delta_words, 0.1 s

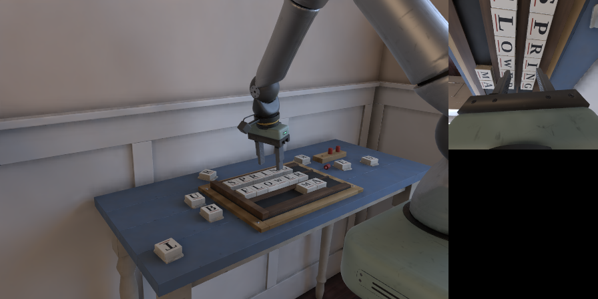R 137 335 903, 14 98 14, -72 0 70, 54. Base. Camera 1212, 0 31 95, 100 -1 0

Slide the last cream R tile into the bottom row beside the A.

R left 60 up 1 away 21 tipaway 5 ccw 5 tipright 4 B500500500
